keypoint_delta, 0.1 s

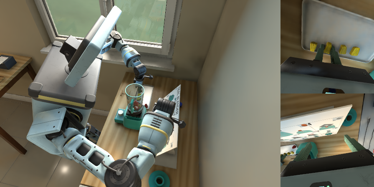R 110 754 426, 1 100 1, -15 1 -99, 108. L 8 984 944, 0 100 1, -17 1 -98, 22. Base. Camera 1005, 1 74 68, 100 -1 0

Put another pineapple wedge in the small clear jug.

R500500500 L500499500501500504499500496 B500500500
